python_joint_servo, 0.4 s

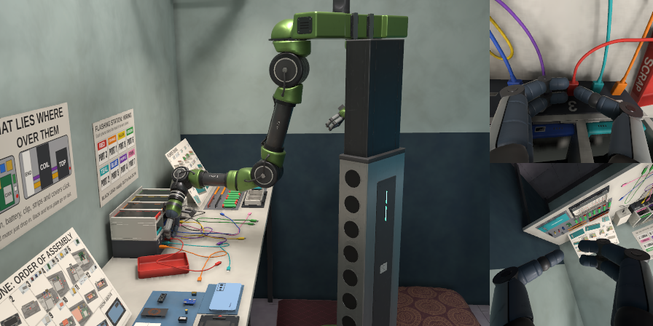R joints 56 4 132 27 -95 -136, 420 -455 334, 57 46 -68, -40 88 26, 19, tips 0 -19 130, 12 17 131, -12 18 130. L joints 28 7 82 -47 -90 -73, 431 517 39, 8 21 -97, -64 76 11, 6, tips 0 12 129, 12 -12 131, -12 -11 131. Torso joints 715. Base. Camera -1059 1515 735, 71 -67 -23, -69 -72 -3
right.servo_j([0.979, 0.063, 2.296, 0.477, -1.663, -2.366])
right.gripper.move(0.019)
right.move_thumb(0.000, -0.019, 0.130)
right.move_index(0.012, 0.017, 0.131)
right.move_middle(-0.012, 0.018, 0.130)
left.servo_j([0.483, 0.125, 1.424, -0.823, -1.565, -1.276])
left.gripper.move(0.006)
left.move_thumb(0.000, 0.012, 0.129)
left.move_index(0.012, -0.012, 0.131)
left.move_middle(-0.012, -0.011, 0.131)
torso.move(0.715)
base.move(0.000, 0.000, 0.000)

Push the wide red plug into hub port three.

right.servo_j([0.979, 0.057, 2.293, 0.477, -1.656, -2.370])
right.move_index(0.012, 0.018, 0.131)
left.servo_j([0.483, 0.121, 1.427, -0.824, -1.559, -1.270])
left.gripper.move(0.000)
left.move_thumb(0.000, -0.001, 0.120)
left.move_index(0.012, -0.002, 0.125)
left.move_middle(-0.012, 0.000, 0.125)
